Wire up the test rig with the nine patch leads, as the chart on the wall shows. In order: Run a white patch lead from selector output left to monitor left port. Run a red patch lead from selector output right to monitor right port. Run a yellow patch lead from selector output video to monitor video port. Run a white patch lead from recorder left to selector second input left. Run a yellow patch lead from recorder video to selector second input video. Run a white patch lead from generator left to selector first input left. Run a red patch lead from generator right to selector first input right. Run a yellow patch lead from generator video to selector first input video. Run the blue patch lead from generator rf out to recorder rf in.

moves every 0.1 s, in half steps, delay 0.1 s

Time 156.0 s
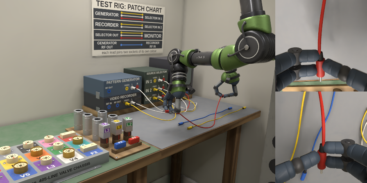C513 R610577590472595514409469526004t500490625i512511629m488511630e684505547 L535579522476596517516521404004t500510627i512489630m488489630e591509459

R400422514514426517500 L486432590493572512500
R393428520512424511500 L480436598488572510500
R385438529510424505500 L472446607483572505500
R380454539508426500500 L462460614477572501500
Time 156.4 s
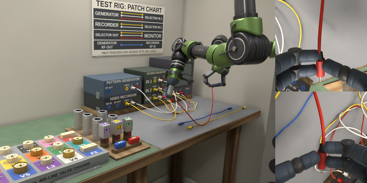C513 R593564592459591505410460484004t500490625i512511629m488511630e677509554 L532568538477595522475517405004t500510627i512489630m488489630e584511466

R371476550502428493500 L450482624471570494500
R366496562498432488500 L440498631467566489500
R361510572495434485500 L433512638464564486500
R364518575493438485500 L430518634466560485500
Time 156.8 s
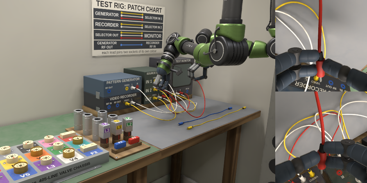C513 R571561601464593490422464448004t500490625i512511629m488511630e652513564 L524566559488598513440504420004t500510627i512489630m488489630e574513490

R386518566495452491500 L438518613476548489500
R415516556499468496500 L449514585488532493500
R441516545500482500500 L458514561495518497500
R456514541 L464514547500508500500
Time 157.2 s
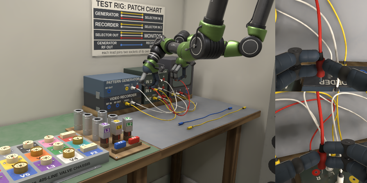C513 R553564612473594479437466430004t500490625i512511629m488511630e633511573 L514569577497600501421498439004t500510627i512489630m488489630e565509509

R471510530 L474512531
hold
hold
hold
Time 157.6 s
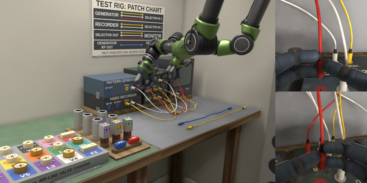C513 R548566617474594478438466429004t500490625i512511629m488511630e629509576 L510571582497600501420498440004t500510627i512489630m488489630e562507514

hold
hold
hold
hold
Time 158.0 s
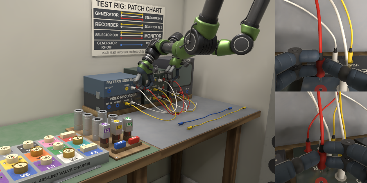C513 R548566617473594478438466429004t500490625i512511629m488511630e629510576 L510571582497600501420498440004t500510627i512489630m488489630e562507514

R501500498
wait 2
R495500504502500501500 L495498506498500499500
R486502510505500503500 L490500514495498497500
R484502515 L484500517
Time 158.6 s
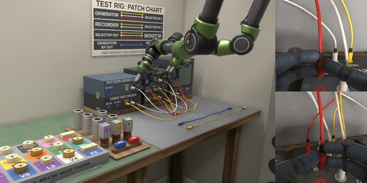C513 R547566617473594479438466429004t500490625i512511629m488511630e628509576 L509571583497600501420498440004t500510627i512489630m488489630e561506516

R484500517 L484500517
R488500514 L487498512
R490498509 L490498509
R494498506 L494498506
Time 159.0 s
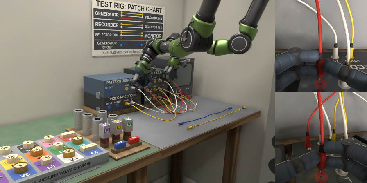C513 R545567620472594480439467428004t500490625i512511629m488511630e626509578 L506571586498600499420498440004t500510627i512489630m488489630e559504520

R495496506 L494498506
R497498505
hold
hold
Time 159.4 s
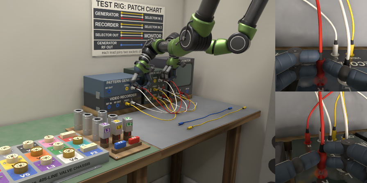C513 R544567621472594480439467428004t500490626i512511629m488511630e625508578 L506571587498600499420498440004t500510626i512489630m488489630e558503521

hold
R495498504 L495498506
R492496507 L492498509
R490496509 L489498512
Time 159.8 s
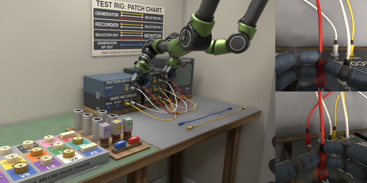C513 R544567621472594480439467428004t500490625i512511629m488511630e624508579 L506571587498600499420498440004t500510626i512489630m488489630e558503521

R487496512 L488496514
R484496517 L484498517
R481496520 L481496520
R480494523 L478494524
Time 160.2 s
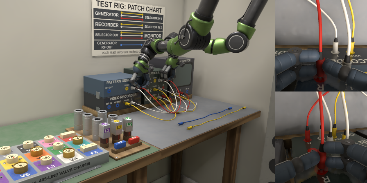C513 R543566622473594480439467428004t500490626i512511629m488511630e623507580 L505571588498600499420498440004t500510626i512489630m488489630e557502523

R476494524 L477494526
R477498522 L481498520500500500500
R482500516 L484500517
R490500507 L491500511
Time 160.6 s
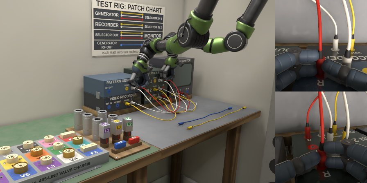C513 R542566623472594481438467429004t500490625i512511629m488511630e621506581 L504571589498600498420498440004t500509626i512489630m488489630e555500526

R498500499 L497500503
R503500495 L501500498
R506500492 L505500494
R506500492 L505500494
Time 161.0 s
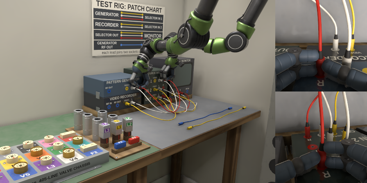C513 R542566623472594481438467429004t500490625i512511629m488511630e622507580 L504571589498600499420498440003t500509626i512489630m488489630e556502524

hold
hold
L503500497
hold
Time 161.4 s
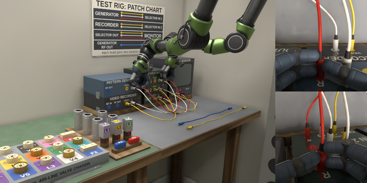C513 R542566623472594481439467428004t500490625i512511629m488511630e623507580 L504571589498600499420498440003t500509626i512489630m488489630e557502523

hold
Rt500507497i500493497m500492496 Lt500492496i500508495m500509495
Rt500501500i500498498m500498498 Lt500499499i500502498m500503498
Rt500494503i500504501m500504501 Lt500506502i500496500m500497500
Rt500492503i500506501m500506501 Lt500508503i500494501m500494500
Rt500492503i500506501m500506501 Lt500509503i500493501m500494500
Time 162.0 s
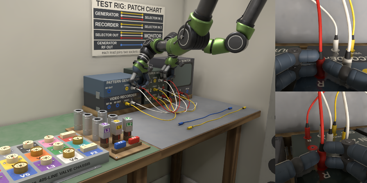C513 R542566623472594480439467428008t500487627i512513630m488513630e623507580 L504571589498600499420498440008t500512627i512487630m488487630e557502523

Ri500504501 Lt500506502i500496500
Rt500498501i500501500m500502500 Lt500502501i500498500m500498500
hold
R506490500 L503490497505500503500
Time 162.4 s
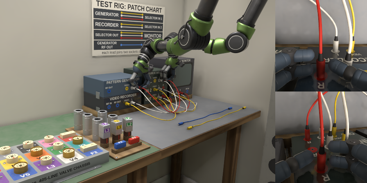C513 R542566622472594480439467428019t500481629i512517631m488518631e623507580 L504571588498600499420498440019t500518629i512483630m488482630e557502523

R518476503 L508476491511500507500m500501500
R530466510500504500500m500499500 L514464483516498510500
R538464515500508500500 L521462479516494510500
R555468521499516498500 L530468470517484507500
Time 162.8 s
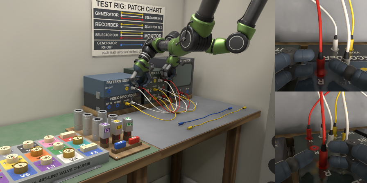C513 R544564623472594480438467429019t500481630i512517630m488518631e625508579 L505568588495600503420498440019t500519630i512483630m488483630e559505519

R575474527501526496500 L540474459518474505500
R603476529503540495500 L554478444525460505500
R634478526506552498500 L568478429533448505500
R655480515510562505500 L582480418539440505500
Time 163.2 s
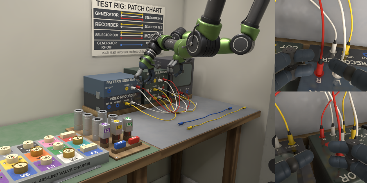C513 R558559628471595486427468440019t500481630i512517630m488517631e634511576 L512563581489598515431503427019t500519630i512483630m488483630e567510504

R668482503516568510500 L588482412544436501500
R670490496516570510500 L588490410543436497500
R667502493512570507500 L586502411543436491500
R663522492508570500500 L582520414535436483500
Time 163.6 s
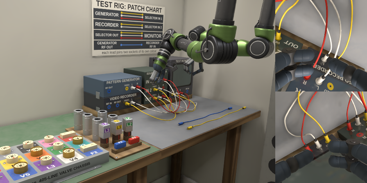C513 R582556630465593503412468465019t500481630i512517630m488517631e650513566 L524560569480593531457521412019t500519630i512483630m488483630e575513487

R657540494503572495500 L579536417526436475500
R653558493496570489500 L576550420516438472500
R647574495489570485500 L575562423511438469500
R642584494484568482500 L573572425505438467500
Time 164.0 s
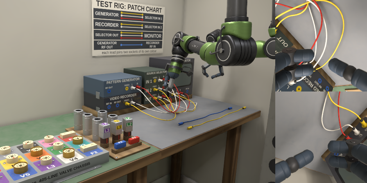C513 R612563629472594520405470507019t500481630i512517630m488517631e662511549 L539566553477589539499540408019t500519630i512483630m488483630e583511466

R640592493482568482500 L572578428498438467500
R635592484482566482500 L571580430490440467500
R634594472482564482500 L569580433487440471500
R629590458482562482500 L568578435481440472500
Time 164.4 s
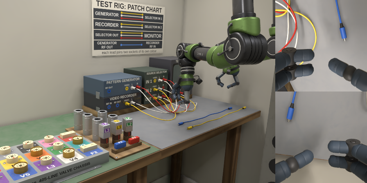C513 R635578628488598518413481546019t500481630i512517630m488517631e658511546 L551579541482593530538535414019t500519630i512483630m488483630e585509459

R623588450481560485500 L565574438471442475500
R599570453484548488500 L552558451471454480500
R560542469 L530534470479472487500
hold
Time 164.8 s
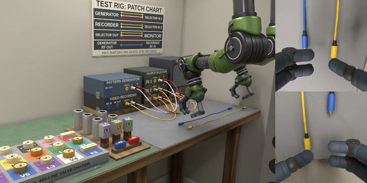C513 R653591621499599510429492570019t500481630i512517630m488517631e654511545 L561590532487598514564519426019t500519630i512483630m488483630e585510460

hold
R501500498
hold
R499504498 L500504500498500499500
R502526499 L498528501491502497500
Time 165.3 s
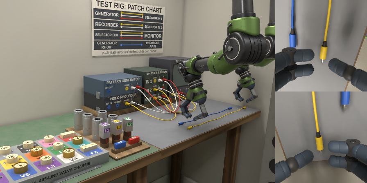C513 R656593619501600509433495574019t500481630i512517630m488517631e654511546 L562592531489599509569514429019t500519630i512483630m488483630e585510460

R502548499500498500500 L496552501481502493500
R502558499 L496560501481502493500
R500552500500498500500 L498554501
R500544500 L500544500
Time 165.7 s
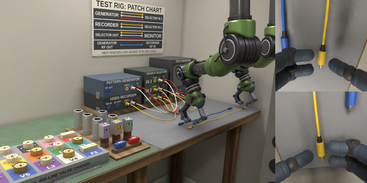C513 R657600619501600508432495573019t500481630i512517630m488517631e653512548 L562600531492600500568506427019t500519630i512483630m488483630e582512469

R502536499 L501536498
R501524498 L501524498
Lt500501501
Lt500502503
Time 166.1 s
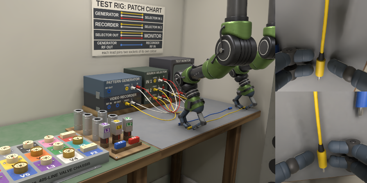C513 R657604619501600508432495573017t500483627i512518630m488517631e653512550 L562604530493600499568505427017t500516627i512482630m488483630e581512471

Rt500498502m500499499 Lt500503504i500501501
Rt500500502i500497500m500497499 Lt500502502i500501500m500501499
Rt500503500i500495499m500495498 Lt500499501i500503500m500503499
Rt500507498i500492498m500493497 Lt500495499i500505499m500506498
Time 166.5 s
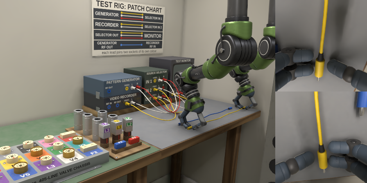C513 R657604619501600508432495573016t500483626i512518629m488516630e653512550 L562604530493600499568504427017t500516627i512482630m488483630e581512470

Rt500509496i500491497m500492496 Lt500491496i500509497m500508496
Rt500508497m500493497 Lt500490496m500508496
Rt500506499i500494499m500494498 Li500508498m500507497
R501500498t500506499 L501500498t500494498
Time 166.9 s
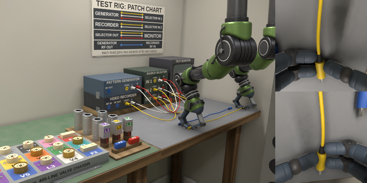C513 R657605619501600508432495573005t500489623i512512626m488511628e653512550 L562605531493600500569505427006t500511624i512487627m488489628e581512471

R501488496i500494500m500494498 L505488496t500494499
R500480494t500507498m500493497 L508478498i500506499m500507497
R500474494t500507497i500493497 L506472500t500493497i500507498m500508497
R492464500t500508496i500492496m500491496 L500466508505500503500
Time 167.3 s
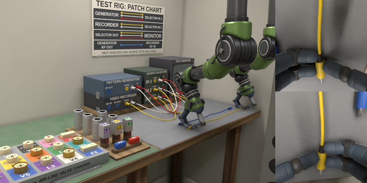C513 R657603619501600508432495573005t500489625i512511629m488511629e653512548 L562603531492600499568505427005t500510625i512488628m488488629e581512469

R480454508 L491456519512500505500t500492496i500508497m500509496
R476456511 L488456522514500504500
R482470510t500508496 L493470517
L496486507
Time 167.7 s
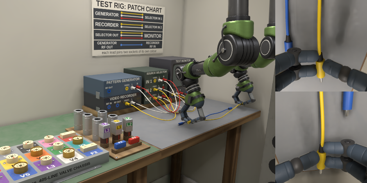C513 R654596620501600509432495573004t500489625i512511629m488511630e654512548 L561596533490599505568510428004t500510626i512489629m488489630e582511467

hold
hold
hold
R459476502500480500500 L482480503512520505500
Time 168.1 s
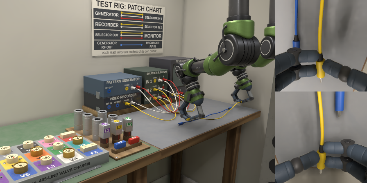C513 R653596620501600508432495573004t500489626i512511629m488511630e654512548 L561595534490599506568511428004t500510626i512489629m488489630e582511467

R416452507504458499500 L463460509524542509500
R379432502512442498500 L445442513529558514500
R367426491520436502500 L441438514527564515500
R365426475525436507500 L440436516519566515500
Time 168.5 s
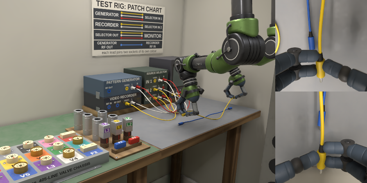C513 R637586621500599514415492552004t500489626i512511629m488511630e660511547 L553588537488597523546525415004t500510626i512489629m488489630e586510462

R365426462526436511500 L440436516512566513500
R368426453525436513500 L439436519506566513500
R368426451524434516500 L439436519504564511500
R368428451519434515500 L437438521501564510500
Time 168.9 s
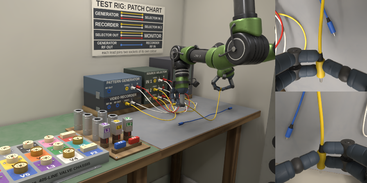C513 R617576616489596525404484521004t500489626i512511629m488511630e668510547 L544578540492594532514533406004t500510626i512489629m488489630e587510463

R364432452517434514500 L436442524500564506500
R359438456511436507500 L432446529497566503500
R354446461509436503500 L426452533493566498500
R349458471508436498500 L421464541493566496500
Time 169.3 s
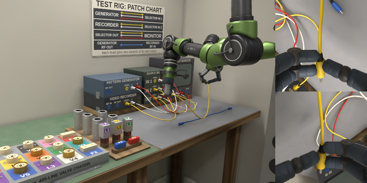C513 R594564608474593526404478483004t500489626i512511629m488511630e672510555 L534569544501594533477532408004t500510626i512489629m488489630e586511469

R345470479506436492500 L414476547494566494500
R340488489501438483500 L406492556499564496500
R339502495498440471500 L402506563504562499500
R339514493493444464500 L402516568506558500500
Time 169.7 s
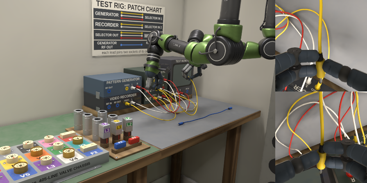C513 R564561605473595517417486445004t500489626i512511629m488511630e648513565 L517566554517595527443532424004t500510626i512489629m488489630e574513486

R345516487491448463500 L404518569507554502500
R373514487493458469500 L418518561507544502500
R401514491492470475500 L434516552505530503500
R429516501494484479500 L450516547503516503500
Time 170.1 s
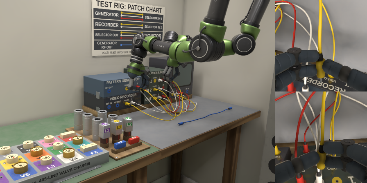C513 R542564603489599507433498426004t500489626i512511629m488511630e621508570 L503569564524594525425534444004t500510626i512489629m488489630e563511498

R449516510492492480500 L459514544
R468512512 L473510534502502501500
R484506509498500492500
R496502501499500498500
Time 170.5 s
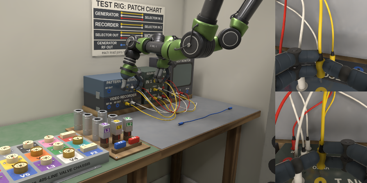C513 R535566605498600504435502424004t500489626i512511629m488511630e609503573 L497571570524594525423534447004t500510626i512489629m488489630e557509503

hold
L504498499
R504498499
hold
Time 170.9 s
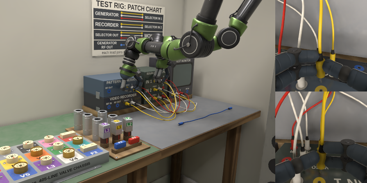C513 R535566605498600504435502424004t500489626i512511629m488511630e609502573 L497571570524594525423534447004t500510626i512489629m488489630e557509503

hold
R503498503 L501500502
hold
R504498501
